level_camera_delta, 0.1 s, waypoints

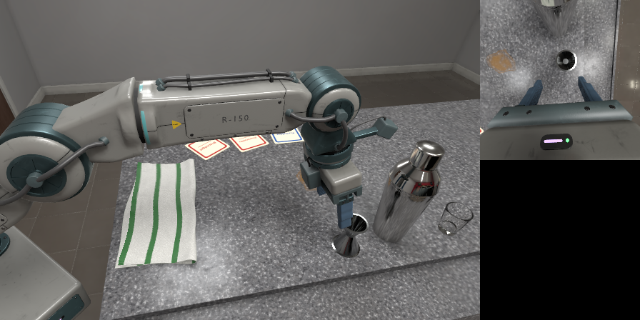R 179 403 381, 27 96 6, 24 -1 -97, 72. Camera 518, 2 63 78, 100 -3 0

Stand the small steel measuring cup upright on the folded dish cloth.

R528511492502502489500
